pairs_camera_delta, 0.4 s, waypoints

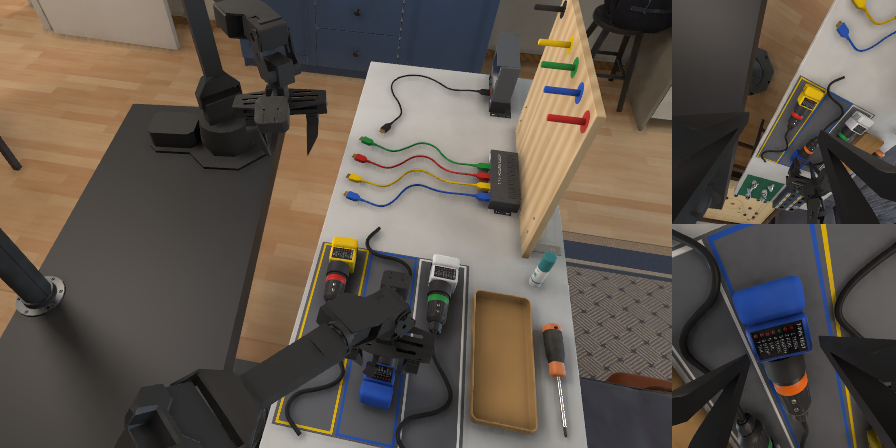R 80 244 823, 2 63 78, -97 -17 16, 66. L -84 -130 830, 6 74 67, 100 -4 -5, 66. Camera 847, 0 -63 -78

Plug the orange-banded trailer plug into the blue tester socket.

R: position x=-18 y=-29 z=-62 rotation rx=+0.4 ry=+0.4 rz=-0.3 | L: position x=+0 y=+0 z=+0 rotation rx=-0.1 ry=+0.1 rz=+0.0 grip=-1
